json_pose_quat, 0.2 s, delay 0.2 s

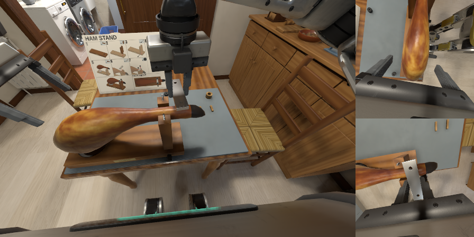R 357 -29 1060, 0 0 -100, 10 -99 0, 29. L 359 293 1045, -3 -42 -91, -100 6 0, 110. Base. Head -5 53. Camera 114 -7 1266, 60 -5 -80, -9 -100 0
{"right": {"position": [0.357, -0.029, 1.060], "rotation": [0.002, 0.999, 0.052, 0.000], "gripper": 0.029}, "left": {"position": [0.359, 0.293, 1.045], "rotation": [0.157, 0.668, -0.713, 0.148], "gripper": 0.110}, "base": [0.000, 0.000, 0.000], "head": [-0.089, 0.925]}

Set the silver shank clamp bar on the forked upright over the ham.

{"right": {"position": [0.360, 0.014, 1.037], "rotation": [0.000, 1.000, 0.020, 0.003], "gripper": 0.019}, "left": {"position": [0.359, 0.293, 1.046], "rotation": [0.157, 0.667, -0.713, 0.149]}}
